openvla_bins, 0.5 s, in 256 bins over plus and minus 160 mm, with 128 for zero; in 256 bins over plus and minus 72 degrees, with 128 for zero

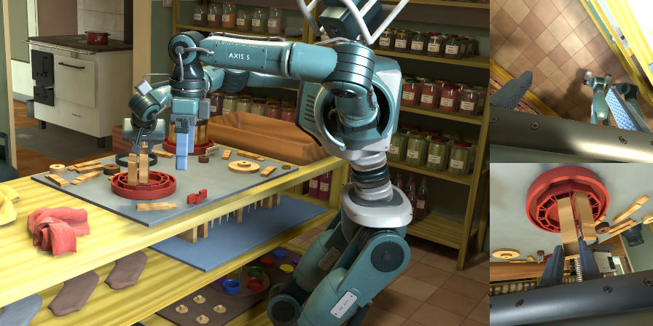R -285 -41 1721, -14 50 86, -99 -1 -16, 23. L -118 -16 1204, -6 95 29, 2 -29 96, 110. Base. Camera 1446, 6 -95 -29

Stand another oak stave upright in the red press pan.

127 138 131 126 128 127 0 128 128 128 128 128 128 255 128 128 128
